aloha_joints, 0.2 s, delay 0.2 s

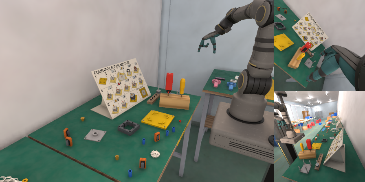R joints 73 -9 9 107 37 68 -74, 303 -260 376, 0 0 -100, 100 0 0, 51, tips 13 -5 104, 13 80 106, 5 37 62. Torso joints 592. Base. Camera 150 857 577, 44 -81 -40, -88 -48 1
[1.281, -0.156, 0.159, 1.875, 0.652, 1.188, -1.299, 0.63, 0.013, -0.005, 0.104, 0.013, 0.080, 0.106, 0.005, 0.037, 0.062, 0.592, 0.000, 0.000, 0.000]

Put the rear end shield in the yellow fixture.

[1.221, 0.071, 0.199, 1.870, 0.667, 0.948, -1.355, 0.32, 0.013, 0.014, 0.090, 0.013, 0.064, 0.092, 0.005, 0.036, 0.062, 0.592, 0.000, 0.000, 0.000]
